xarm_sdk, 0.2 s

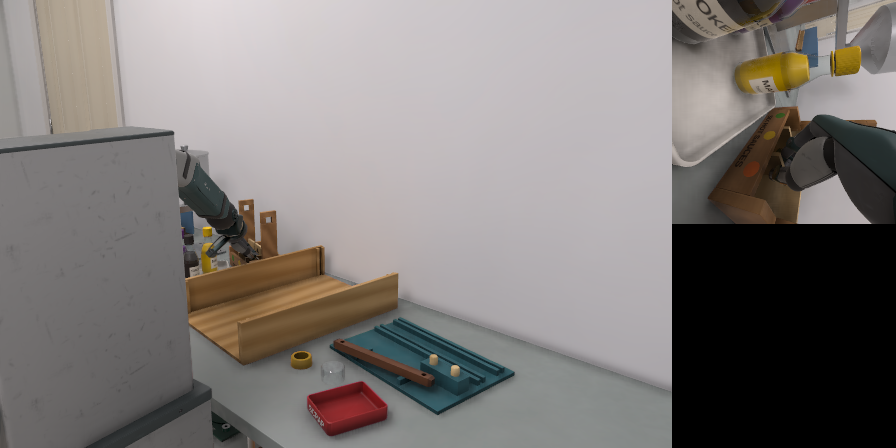R 394 -743 45, -24 -57 -79, 89 -45 5, 1, tips 15 36 125, 24 51 126, 6 53 124. Base. Camera -721 308 555, 60 -76 -26, -79 -62 0
arm.set_servo_cartesian([394.3, -742.6, 45.4, 176.7, 37.9, 61.3])
arm.set_gripper_position(6)
arm.move_thumb(15.1, 36.5, 124.6)
arm.move_index(24.0, 51.3, 125.9)
arm.move_middle(6.2, 52.9, 124.2)
base.move(0.0, 0.0, 0.0)

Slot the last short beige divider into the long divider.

arm.set_servo_cartesian([394.3, -742.8, 45.1, 176.7, 37.9, 61.3])
arm.set_gripper_position(0)
arm.move_thumb(16.1, 39.5, 123.6)
arm.move_index(24.0, 51.5, 126.0)
arm.move_middle(6.2, 51.9, 123.7)
